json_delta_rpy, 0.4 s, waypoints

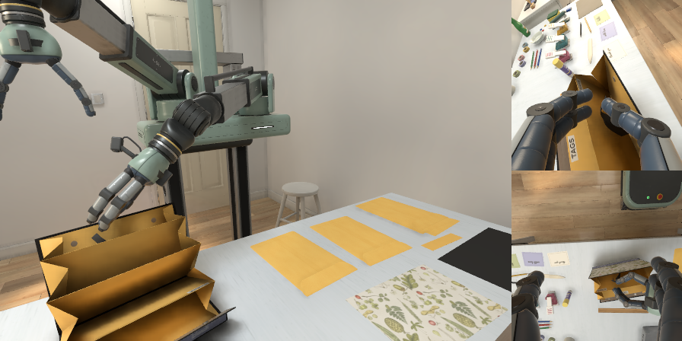R 444 -502 1126, 0 0 -100, 0 100 0, 126, tips 0 -75 146, 12 74 147, -12 74 147. L 593 -433 940, 14 -75 -65, -88 20 -42, 11, tips 0 15 146, 12 -13 147, -12 -13 147. Camera 1100 -399 1129, -85 46 -26, 48 88 -4

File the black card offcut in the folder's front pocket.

{"right": {"position": {"x": 0.2, "y": 0.1, "z": 0.0}}, "left": {"position": {"x": -0.2, "y": -0.1, "z": -0.1}, "rotation": {"roll": 0.1, "pitch": 0.0, "yaw": 0.0}, "grip": 0.19, "thumb": {"thumb_x": 0.0, "thumb_y": 6.7, "thumb_z": 0.4}, "index": {"index_x": 0.0, "index_y": -7.0, "index_z": 0.0}, "middle": {"middle_x": 0.0, "middle_y": -7.0, "middle_z": 0.0}}}
